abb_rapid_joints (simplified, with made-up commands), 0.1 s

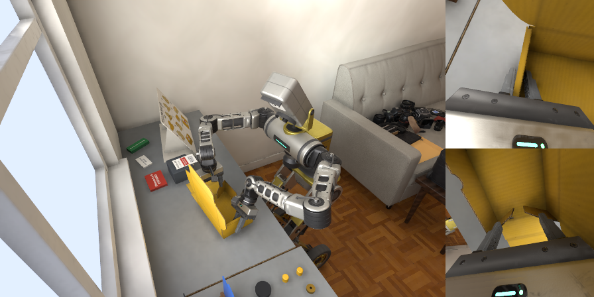R joints 94 19 -82 86 94 -99 -24, 459 -42 79, 0 1 -100, 100 4 0, 77. L joints 104 41 -109 125 57 -84 89, 456 167 24, 56 18 -81, 7 -98 -16, 20. Torso joints 240. Base. Camera 763 789 1000, -32 -71 -62, -88 47 -8
T_ROB_R: MoveAbsJ [93.9,18.9,-81.7,86.4,93.5,-99.1,-24.3], v10, fine, tool0;
T_ROB_R: g_MoveTo 77.3;
T_ROB_L: MoveAbsJ [103.6,41.0,-109.5,124.5,57.4,-83.5,89.2], v10, fine, tool0;
T_ROB_L: g_MoveTo 19.8;
Set_torso [239.6];
Set_base [0.0,0.0,0.0];

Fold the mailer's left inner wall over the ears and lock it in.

T_ROB_R: MoveAbsJ [92.8,19.1,-82.8,87.1,92.6,-98.4,-24.2], v150, fine, tool0;
T_ROB_R: g_MoveTo 78.4;
T_ROB_L: MoveAbsJ [101.7,40.4,-111.5,123.8,54.0,-82.3,90.0], v150, fine, tool0;
T_ROB_L: g_MoveTo 34.9;
Set_torso [237.0];
Set_base [0.0,-0.1,0.0];
